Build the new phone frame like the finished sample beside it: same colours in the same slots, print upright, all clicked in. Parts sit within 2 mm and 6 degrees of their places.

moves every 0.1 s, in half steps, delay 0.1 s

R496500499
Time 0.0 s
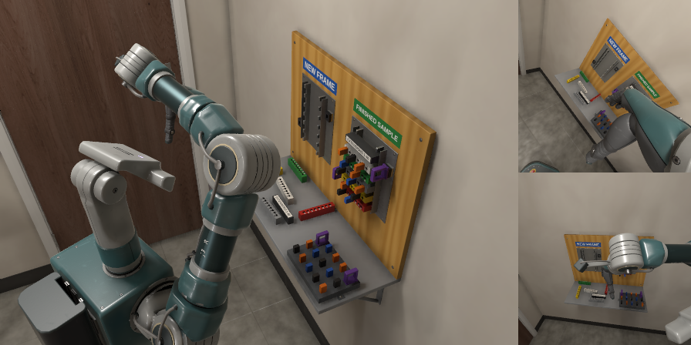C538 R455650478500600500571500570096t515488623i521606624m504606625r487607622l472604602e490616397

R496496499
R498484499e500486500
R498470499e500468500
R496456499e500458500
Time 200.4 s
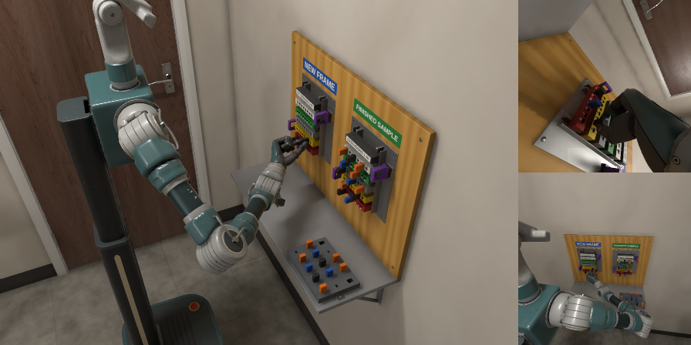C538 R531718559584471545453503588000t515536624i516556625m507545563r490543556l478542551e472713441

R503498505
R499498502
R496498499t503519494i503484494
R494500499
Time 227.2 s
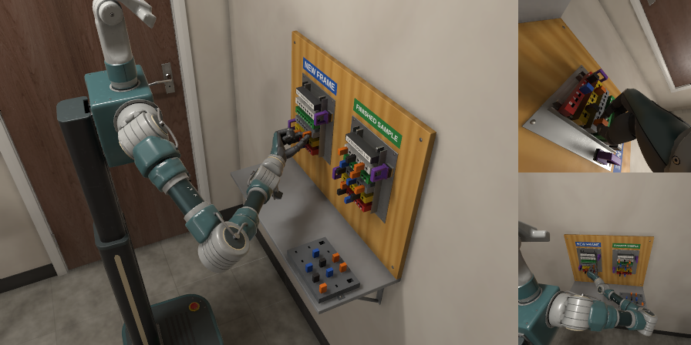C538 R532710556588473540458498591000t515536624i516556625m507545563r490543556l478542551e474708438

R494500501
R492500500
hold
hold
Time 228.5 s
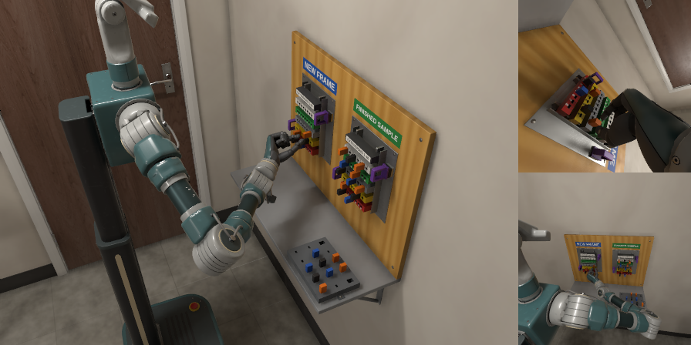C538 R526711551588473539459499591006t515532624i516560625m507545563r490543556l478542551e470706434

R481516445477510518500m500499507r500498506l501498505
R485520446472512521500i500502500m500499504r500499504l500499504
R488524443470512522500t500499500m499499507r500499506l500499503
R491528438470512522500i500501500m499500505r500499505l501498503
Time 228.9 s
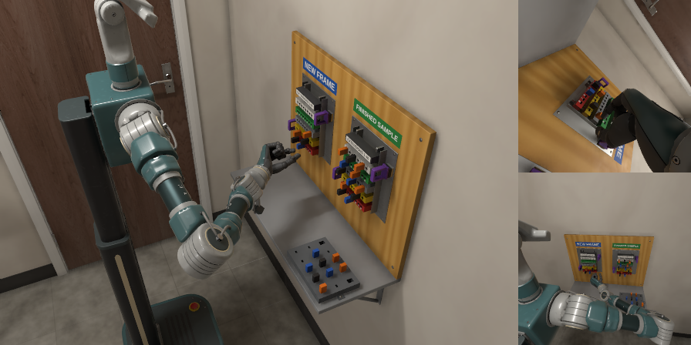C538 R522716538593491536465509593008t515530624i515564625m507544568r490541561l478540555e465695424

R495530435473512523500m500500505
R498532431473514523500m500500502l501499502
R499532428473514525500m500500502r500500501l500500501
R501536428475514526500
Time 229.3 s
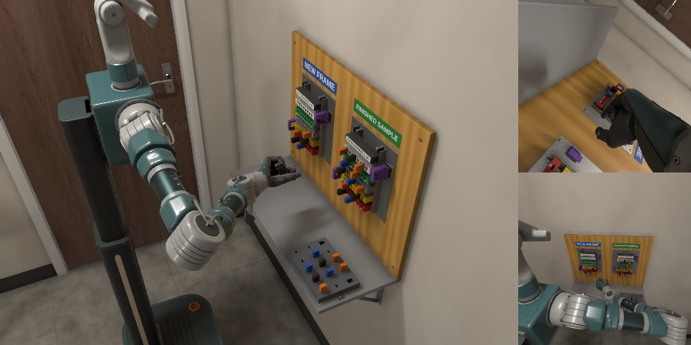C538 R522723523595514527471523593009t515530624i515564625m506543573r490540565l479538558e462679417

R503538427475514526500l500501501
R505538425475512526500
R505536425478512528500l500501501
R506536429480512529500
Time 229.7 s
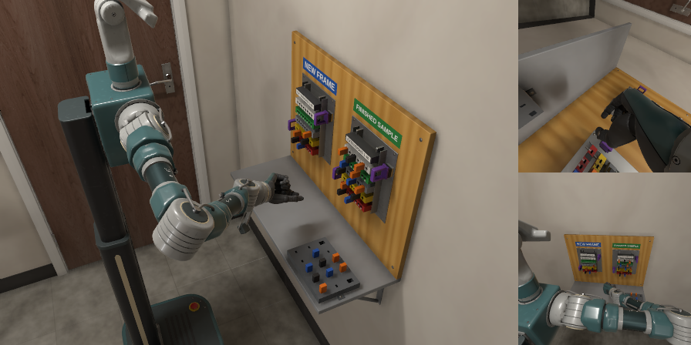C538 R523732506593535514473534590009t515530624i515564625m506543574r490540566l479539559e457667413

R507536433483512531500
R507534437487510530500
R506530441489510529500
R507526445490508529500
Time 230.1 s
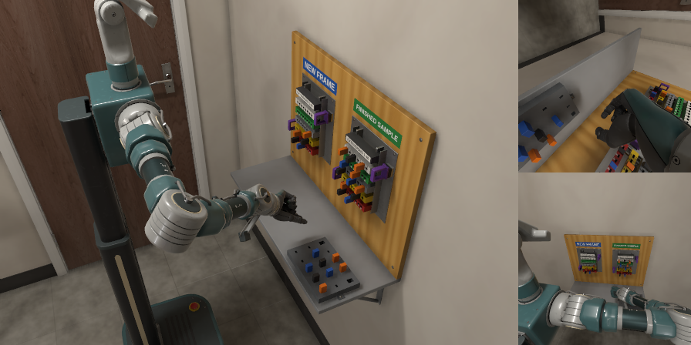C538 R525741491583555502473539588009t515530624i515564625m506543574r490540566l479539559e455660412

R505524452495506530500
R505522453497506530500
R506522455499506531500
R506522455500506535500
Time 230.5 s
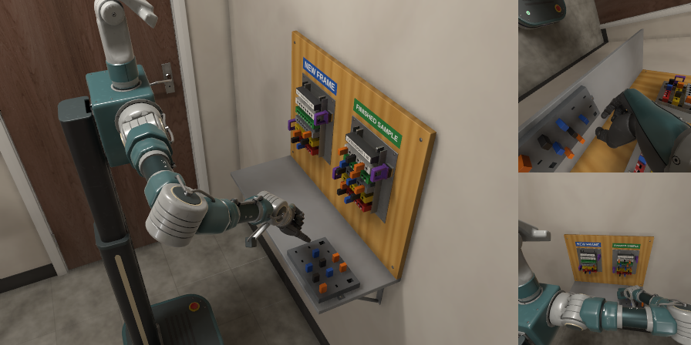C538 R526746480569572495469536588009t515530624i515564625m506543574r490540566l479539559e456657413

R505520460505506538500
R506516466511504536500
R508514471513502536500
R507512478514502534500
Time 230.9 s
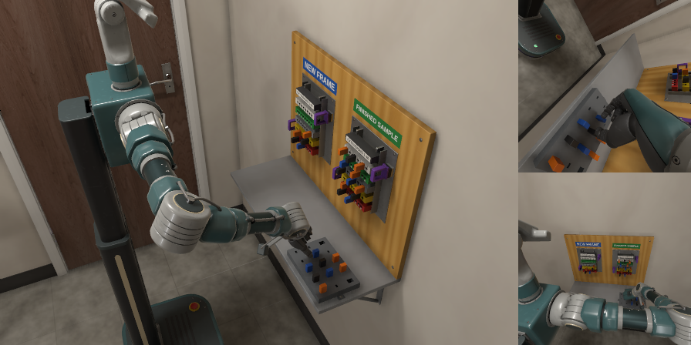C538 R528751471548588498464522590009t515530624i515564625m506543574r490540566l479539559e457661413

R505508485515502529500
R504506489514500523500
R502504491510500516500
R501502496509500510500
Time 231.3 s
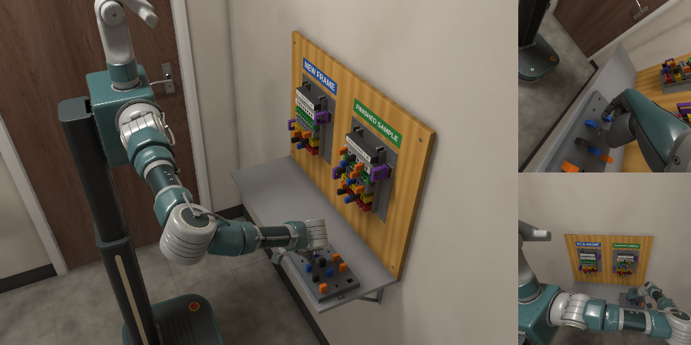C538 R529754468529595508461505592009t515530624i515564625m506543574r490540566l479539559e459671414

R500500498506500507500
hold
R498500500500500502500
hold
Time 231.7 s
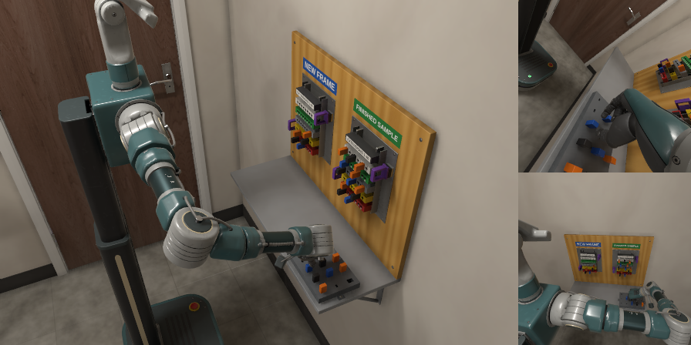C538 R529754467525596511461499592009t515530624i515564625m506543574r490540566l479539559e460675415

hold
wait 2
R498506500
R498516500
R496522501
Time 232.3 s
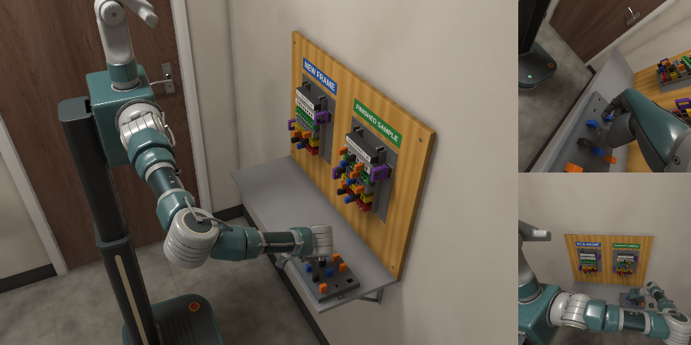C538 R529755467525596511461499592009t515530624i515564625m506543574r490540566l479539559e460675415

R497522503498500500500
R499520502
R499516502
hold
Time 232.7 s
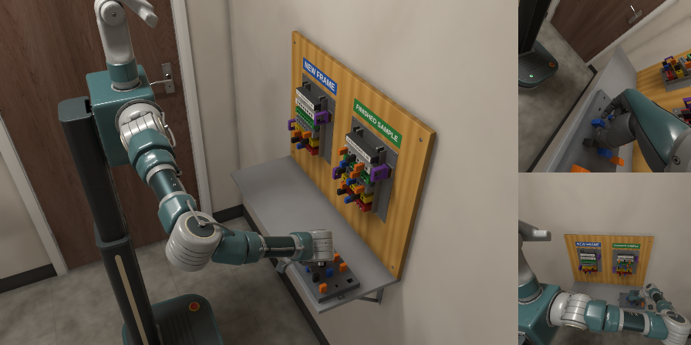C538 R529759467524597510461500592009t515530624i515564625m506543574r490540566l479539559e461679416

hold
Rt500502500i500498500
Rt500504500i500496500
Ri500495500
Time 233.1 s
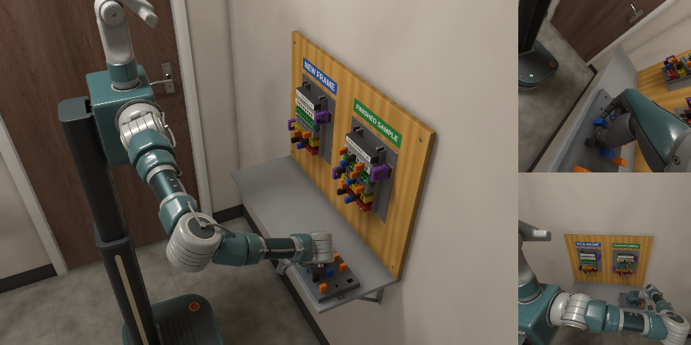C538 R529761467524596510461500592008t515531624i515564625m506543574r490540566l479539559e461680416

Rt500504500i500495500
Rt500504500i500495500
Ri500495500
Rt500501499i500497499
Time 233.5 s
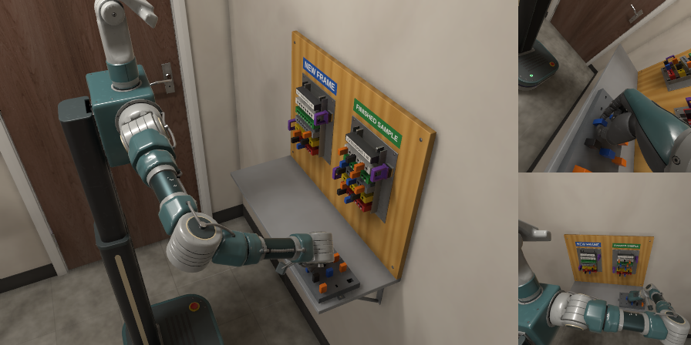C538 R529761467524596510461500592001t515535624i516558626m506543575r490540566l479539559e461680416

R498500500t501508497i501491496m500500498r500501498l500500499
Rt502514495i503486494m500500497r500500497l501500497
Rt502517494i503485494m500500497
Rm500500497r500500497l501501497
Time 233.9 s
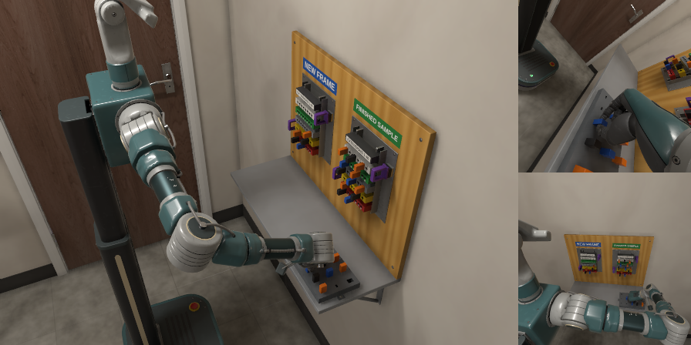C538 R529761467524596510461500592000t515535624i516556625m506544572r490540564l479539558e461680417

Rt502515495m500500497r500500497
Rm500500497l500500498
Rm500500497r500500497l500500498
hold
R496496501m500500497r500501497l500501498
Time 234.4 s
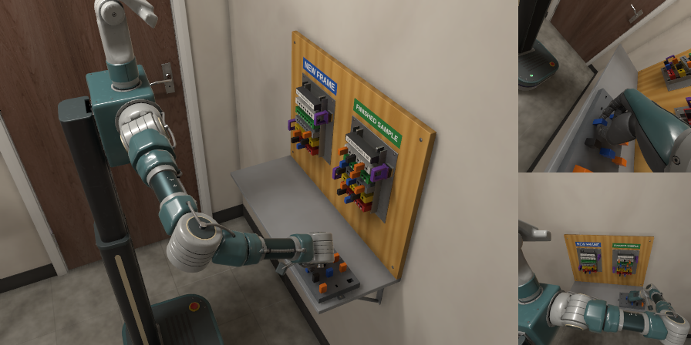C538 R529761467524596510461500592000t515536624i517557625m506544568r490540560l479540554e461680417

R496486501
R497476503m500500497l500501498
R491466514501500496500m500500497r500501499
R487462530502500489500
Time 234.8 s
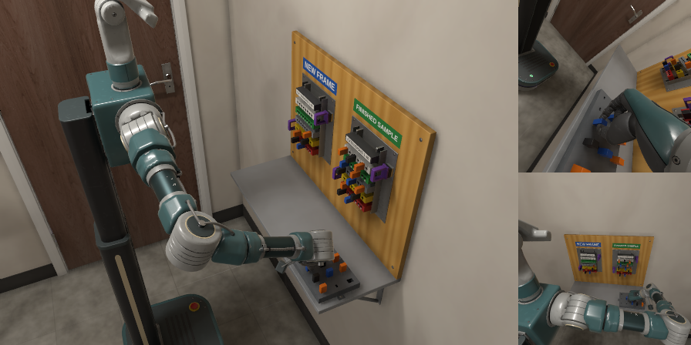C538 R529758467524596510461500592000t515536624i517557625m506544565r490541557l479541552e460678416

R479462558502500481500
R475466584504498474500t503515495m500501499r499501499l500501499
R474470599507498470500
R475472603507498470500
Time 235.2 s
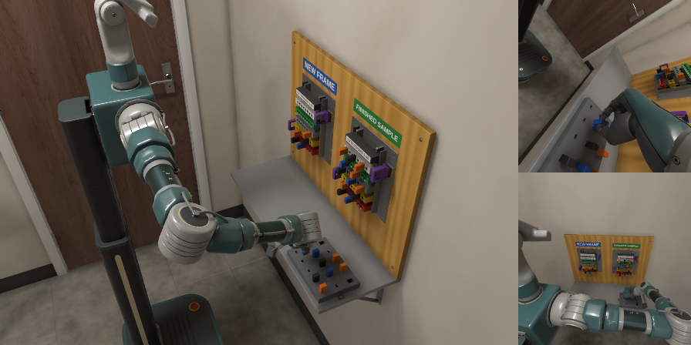C538 R526751478536592512461503592000t515536624i517557625m506544563r490542557l478541551e458669414

R478472604508498471500
R478472606510496471500
R478470606511496471500
R476468605511496471500
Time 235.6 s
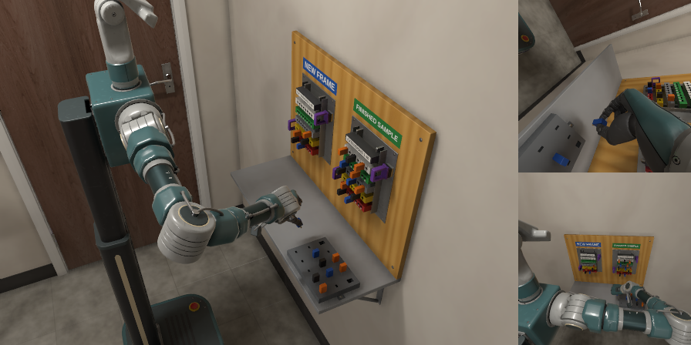C538 R522745500555582517460507592000t515536624i517557625m506545562r490542556l478542551e459671414

R478464604513496470500
R478462604513496468500
R479460600515496468500e503592528
R480458595516498465500e494604536
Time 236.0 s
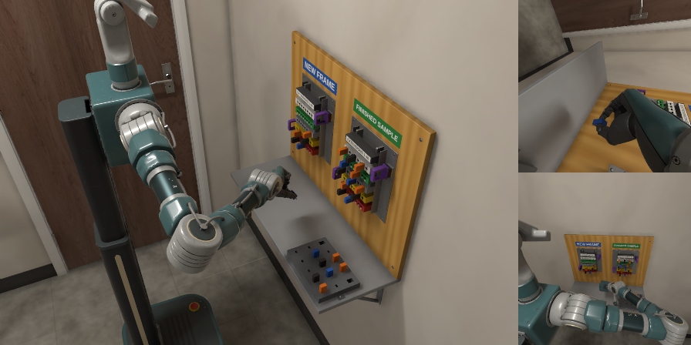C538 R518736525572564527459508591000t515536624i517557625m506545562r490542556l478542551e461689419

R484458586516498465500e490606544
R487458581516498463500e487600550
R491460574516498463500e484590553
R493460567516498465500e480580552
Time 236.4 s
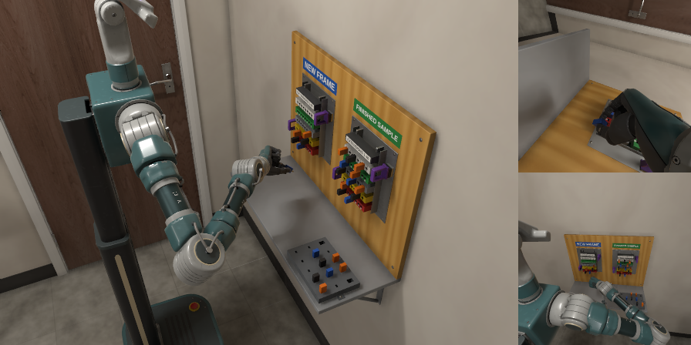C538 R516727541584543534460507591000t515536624i517557625m506545562r490542556l478542551e460707427

R497464558519498467500e477570551
R500466551518498465500e476560547
R504470544518500465500e475552543
R507472539519500467500e475546541
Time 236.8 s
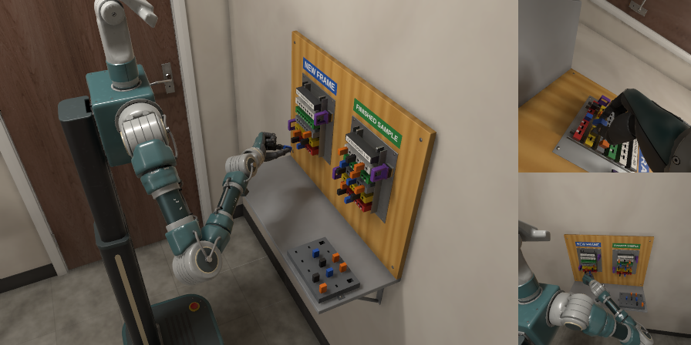C538 R516718554591516539460505592000t515536624i517557625m506545562r490542556l478542551e455723439

R512478532519500467500
R514482525517500469500
R514486517514500474500
R513490511511500479500
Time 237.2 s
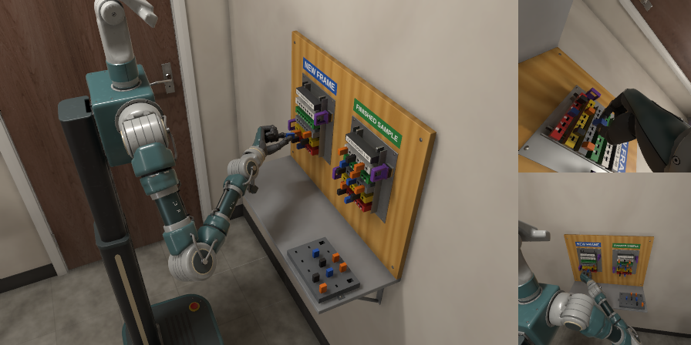C538 R519712561592489539461502592000t515536624i517557625m506545562r490542556l478542551e450732448

R512494507508500484500t504515494r500501500
R510496506506500490500
R507496504503500495500
R505496503
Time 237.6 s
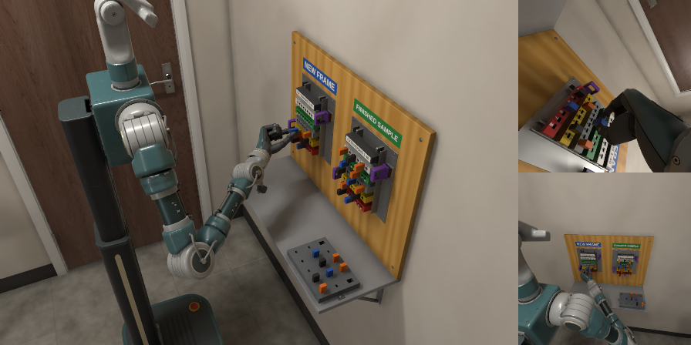C538 R522710563589476538461500592000t516536623i517557625m506545562r490543556l478542551e449735452

R503496503
hold
hold
R496500501
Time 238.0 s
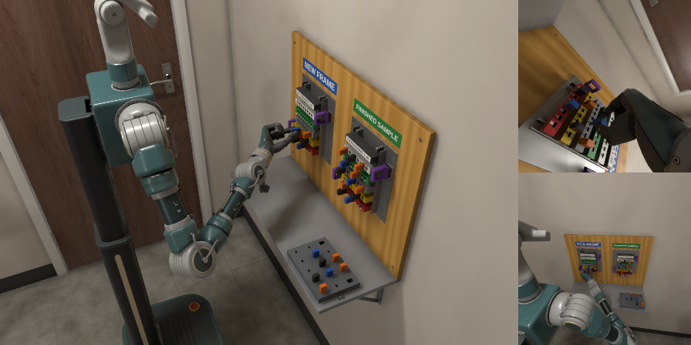C538 R523710563589475537461500592000t517536623i517557625m506545562r490543556l478542551e450735452

Rt502514495
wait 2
R499498502500496500500
R503496503500494500500
R505496505
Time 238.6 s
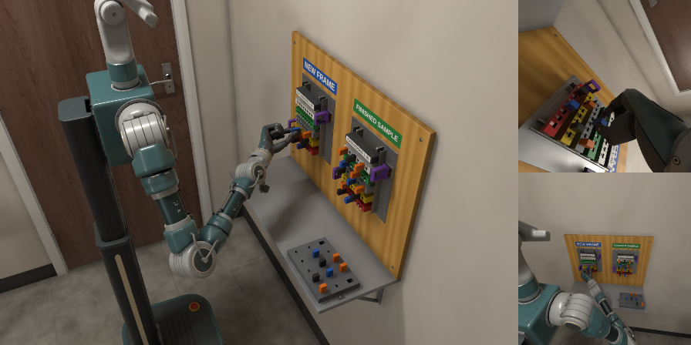C538 R523710563589475538460500592000t517536623i517557625m506545562r490543556l478542551e451734452

R505498505500498500500
R503498505
R503498503
R505500505
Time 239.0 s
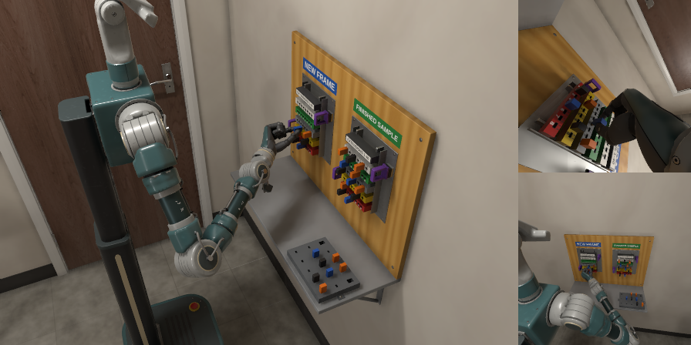C538 R525709564588475540458500591000t517536623i517557625m506545562r490543556l478542551e454733451

R505500505
hold
R499498502
hold
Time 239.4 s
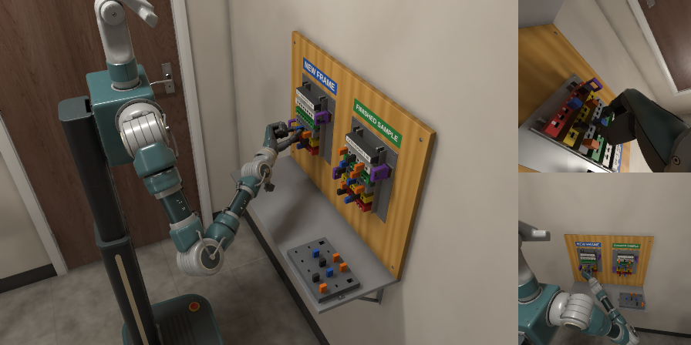C538 R526709564588475540458500591000t517536623i517557625m506545562r490543556l478542551e455732452

Rt501514496
hold
R500500502
R505500505
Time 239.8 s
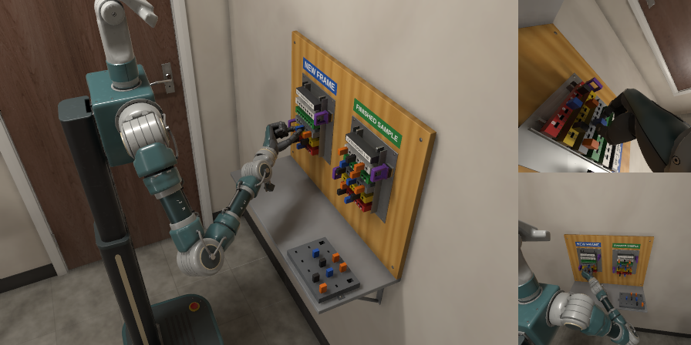C538 R526709564588475540458500591000t517536624i517557625m506545562r490543556l478542551e455732452

R508498506
R508496506
R510496508
R514496509
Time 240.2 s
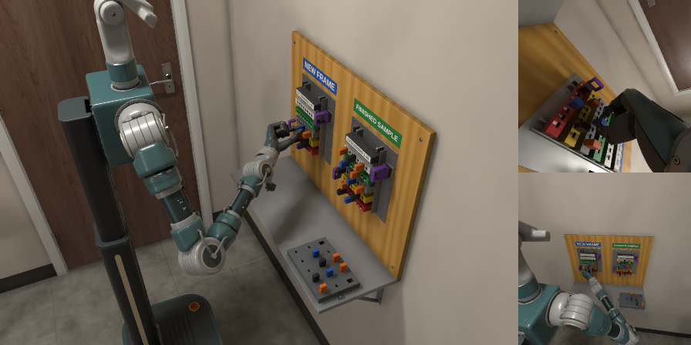C538 R527709565588475540458500591000t516536624i517557625m506545562r490543556l478542551e457732453

hold
hold
R505498505
R499498502
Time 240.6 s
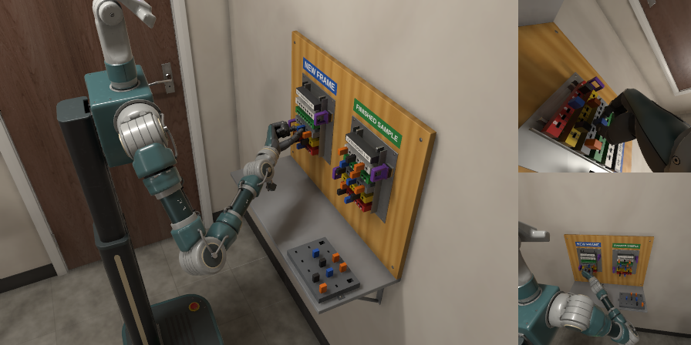C538 R528709565588475540458500591000t516536624i517556625m506545562r490543556l478542551e457732453

R496498501
R494498499
R494498499
hold
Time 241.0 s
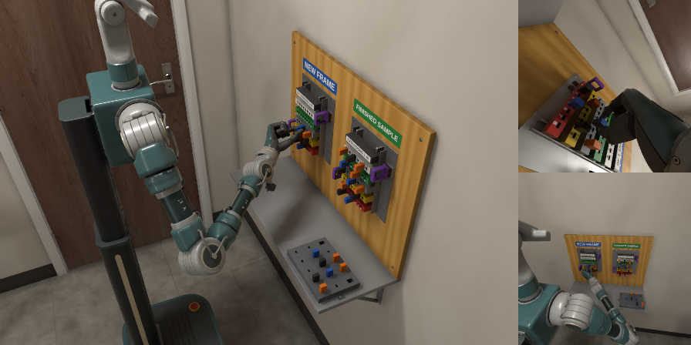C538 R527709565588475540458500591000t516536624i517557625m506545562r490543556l478542551e456732453

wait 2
R496498501t501511496i501489496
Rt500504499i500496499
Rt500499500i500501500
R494498501t500499500i500501500
R483498496t500498500i500502500
R473500490498500500500t500498500i500502500
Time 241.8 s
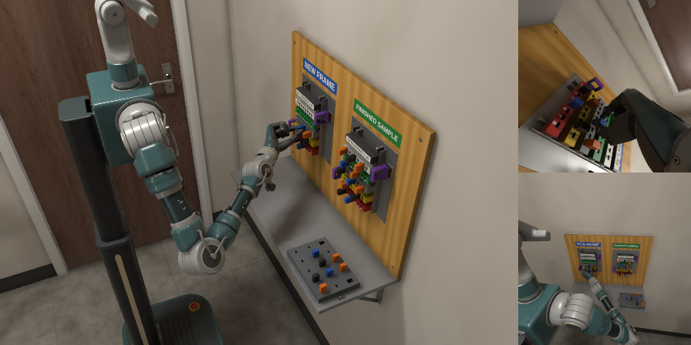C538 R527709565588475540458500591003t517534624i517559625m506545562r490543556l478542551e456732452

R472502486492502510500t500496500i500504500
R480506484486504520500m500500502r500499502l500499501
R488510476482504527500t499498500i499503500m500497504r500500504l501497503
R495512468480506529500t499499500m500500507r500499504l500499504
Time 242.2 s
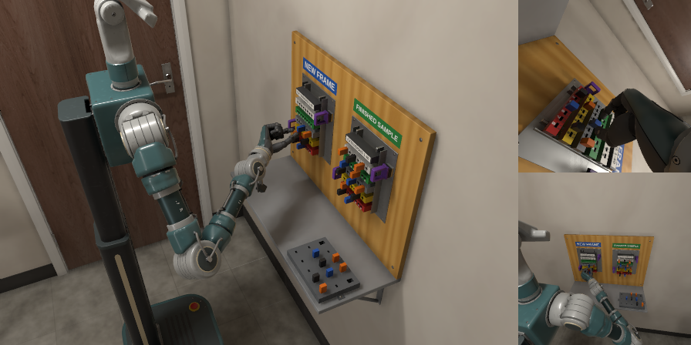C538 R522711560591490540460503592008t516530624i517563625m506544564r490542558l478541552e455729446

R500516457479506532500i499501500m500500505r500497504l501498504
R502518448479506534500i499501500m500500504r500497504l501499506e522442445
R506522437481508533500m500500502r500498504e517430441
R509526428481508533500m500500502r500500502e515416435
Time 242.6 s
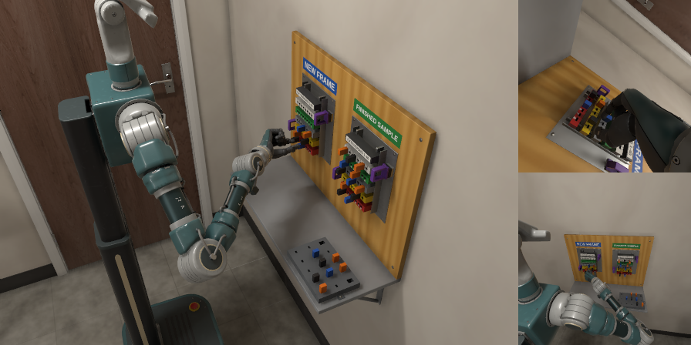C538 R523716551592514536463507593009t516530624i516564626m507543570r490540563l479539557e459720438

R513528419481506533500m500500502r500500502e514396429
R516532412481506533500m500500502r500501502
R517534406481506533500m500500502
R516534404483506533500m500500502
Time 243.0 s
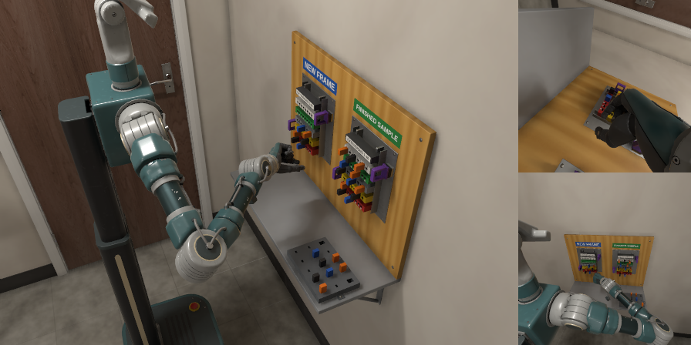C538 R526723533587541528465511593009t516530624i515565626m507543572r490540566l479539559e462700424

R517534399485506532500
R517534397485506532500
R515532398487506532500
R512532403489506531500
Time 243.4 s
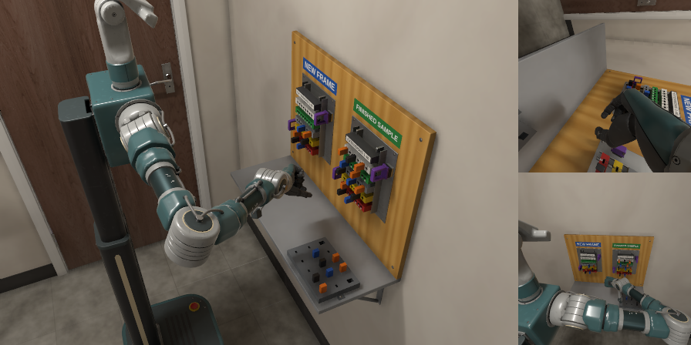C538 R530731510576563519466513593009t516530624i515564626m507543574r490540566l479539559e460675415

R510532403489504531500
R509532401491502531500
R509532399493502532500
R504532398493502532500
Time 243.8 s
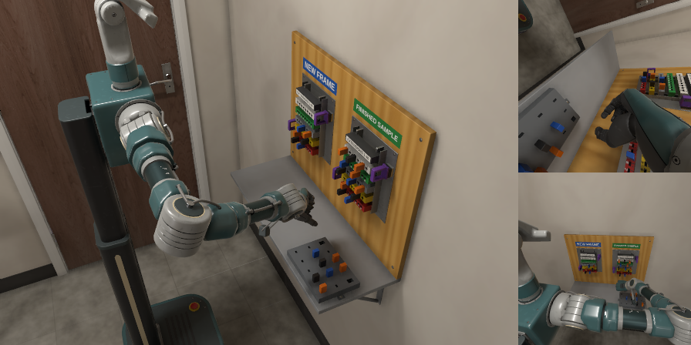C538 R532739488560579512466512593009t516530624i515564626m507543574r490540566l479539559e457664413

R501534401494502534500
R500538403496500536500
R499538420497498532500
R500534438498498527500
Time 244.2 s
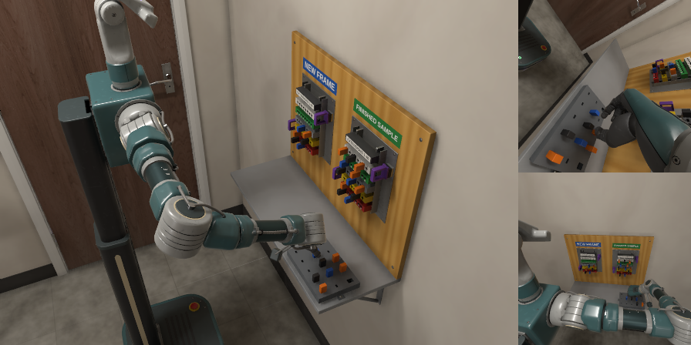C538 R532747466538592509464506593009t516530624i515564626m507543574r490540566l479539559e457665413

R499528461501498520500
R498520476501498514500
R499512488500498508500
R499506494
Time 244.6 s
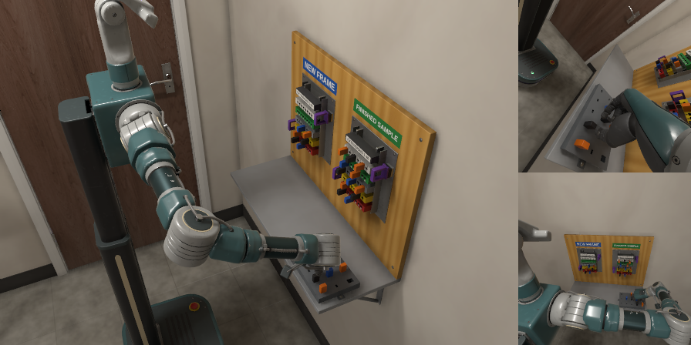C538 R532753458525596511462500592009t516530624i515564626m507543574r490540566l479539559e460674415

R498504499
hold
hold
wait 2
R499506502
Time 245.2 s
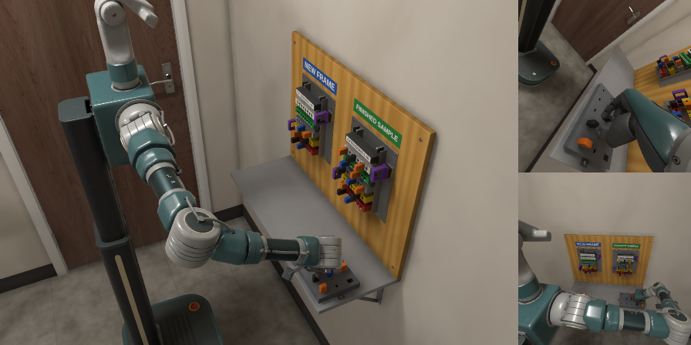C538 R533754458525596511461500592009t516530624i515564626m507543574r490540566l479539559e461675416

R499514502
R497520503
R497522503
R499520502
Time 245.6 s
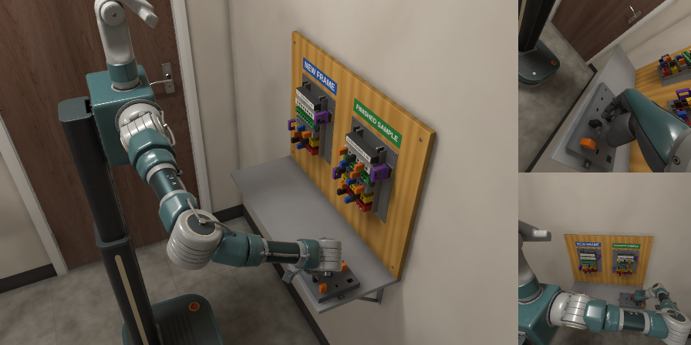C538 R533758458525596511461500592009t516530624i515564626m507543574r490540566l479539559e461677416

R498516500
R496508501
R496502501
hold
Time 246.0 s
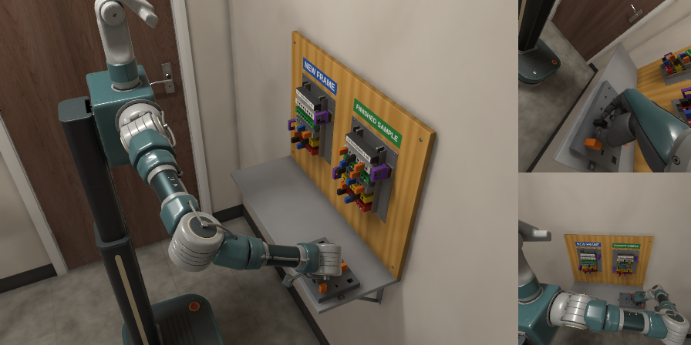C538 R533761458525596511461500592009t516530624i515564626m507543574r490540566l479539559e462680417

Rt499502500i500497500
Rt499505500i500495500
Ri501495500
Rt500505500i500494500
Rt500504500i500494500
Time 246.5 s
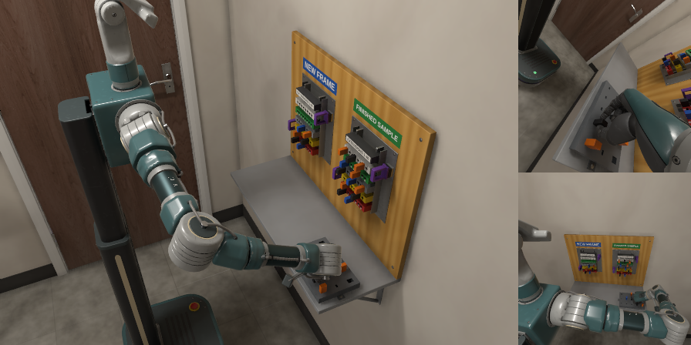C538 R533761458525596511461500592002t515534624i516560626m507543574r490540566l479539559e462680417

Rt500505500i500496500
Rt501506498i501494498r500500499
Rt501512496i502488495m500500497r500500497l500500498
Rt502517493i503482492
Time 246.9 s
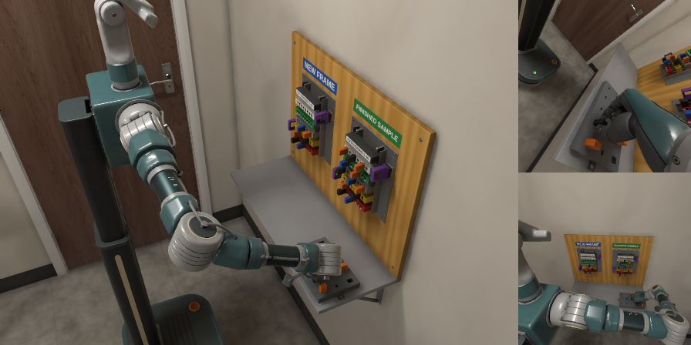C538 R533761458525596511461500592000t515536625i516558626m507543574r490540566l479539559e462680417

Ri503483493m500500497r500500497l501500497
Rt502518493i503483493m500500497r500500497
Rm500500497l501501497
Rt502517494m500500497r500500497
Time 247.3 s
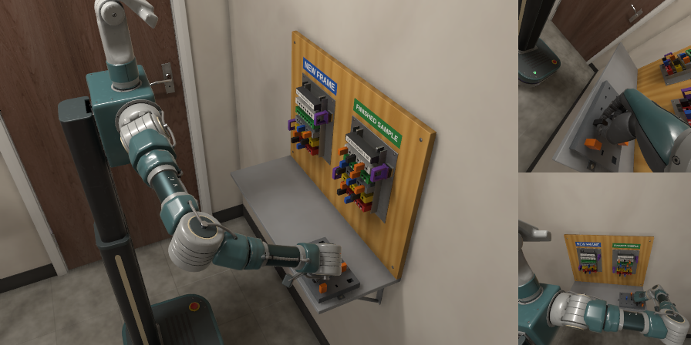C538 R533761458525596511461500592000t515536624i516557625m507543569r490540562l479539556e462680417

R498496500
R498486500m500500497r500501497l500500498
R497474503
R493464512500498498500
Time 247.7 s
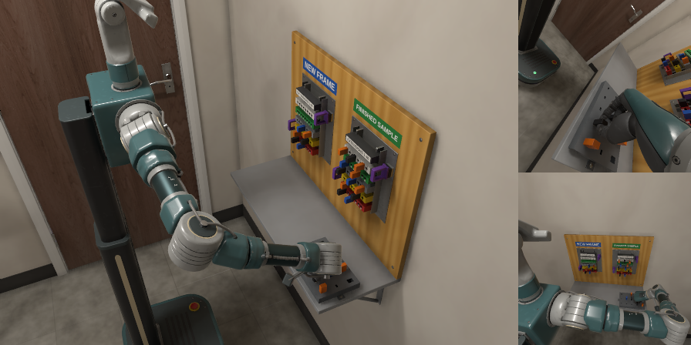C538 R533759458525596511461500592000t515536624i516556625m507544566r490541559l479540553e462679417

R488460528501496494500m500501497r500501498l500501498
R482456552502492483500
R477456575504490472500
R475460592507490470500r499501499l500501499
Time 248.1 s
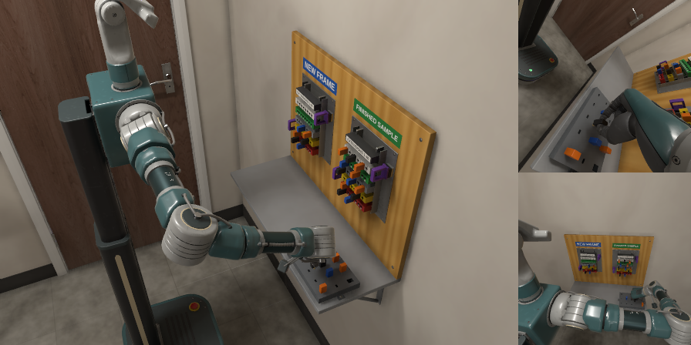C538 R530749468535593513457504590000t515536624i516556625m507545563r490542557l479541551e458669414

R474464599510490471500
R475468603510492473500
R476470605510492473500
R476470605510494475500
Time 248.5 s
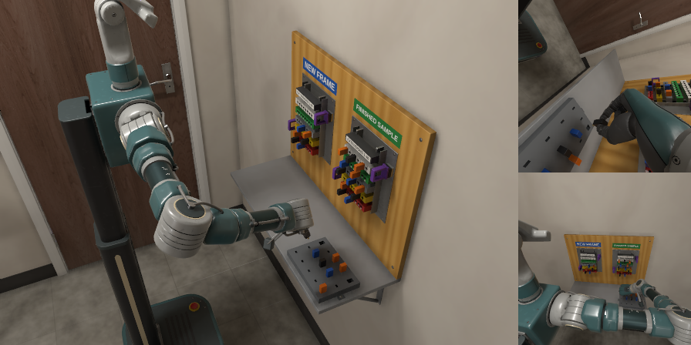C538 R526743487550584520453507588000t515536624i516556625m507545563r490542556l478542551e457665413

R476470605512494474500
R474470605513494476500
R474470605513494476500
R472470605513496476500
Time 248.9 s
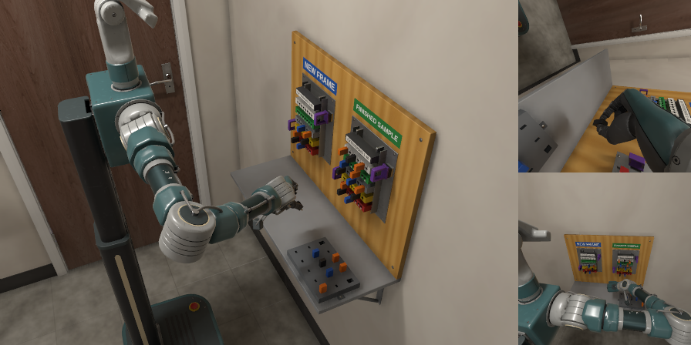C538 R522736509563572529451508586000t514536624i516556625m507545563r490542556l478542551e459670414

R472470605514496474500
R471468604514496474500
R469466604516498472500
R471466604518498471500
